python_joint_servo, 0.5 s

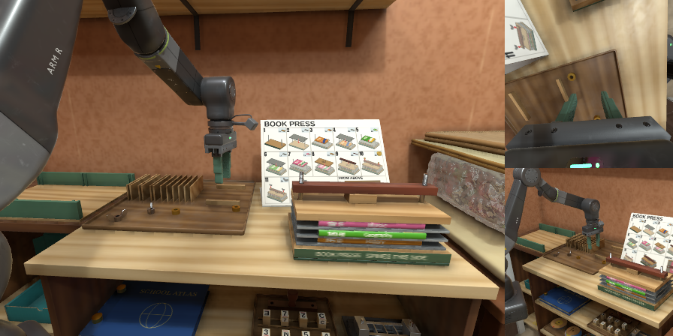R joints -17 41 75 0 65 -89, 602 95 926, -1 -1 -100, -96 -27 1, 45. Torso joints 412. Base. Camera 73 -326 1118, 83 51 -24, 52 -85 0
arm.servo_j([-0.295, 0.714, 1.304, -0.008, 1.131, -1.546])
arm.gripper.move(0.045)
torso.move(0.412)
base.move(0.000, 0.000, 0.000)

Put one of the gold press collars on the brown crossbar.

arm.servo_j([-0.525, 0.740, 1.388, 0.004, 1.015, -1.249])
